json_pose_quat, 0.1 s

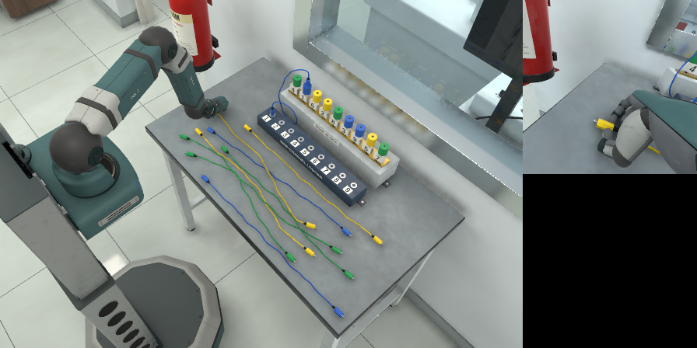R 603 245 796, 5 41 -91, 99 -13 0, 2, tips 18 34 106, 19 59 107, 7 44 69. Base. Camera -66 -766 2125, 38 42 -82, 74 -68 -1
{"arm": {"position": [0.603, 0.245, 0.796], "rotation": [0.139, -0.735, -0.645, -0.157], "gripper": 0.002, "thumb": [0.018, 0.034, 0.106], "index": [0.019, 0.059, 0.107], "middle": [0.007, 0.044, 0.069]}, "base": [0.000, 0.000, 0.000]}

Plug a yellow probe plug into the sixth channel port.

{"arm": {"gripper": 0.000, "thumb": [0.018, 0.035, 0.105], "index": [0.019, 0.057, 0.106], "middle": [0.007, 0.044, 0.066]}, "base": [0.000, 0.000, 0.001]}
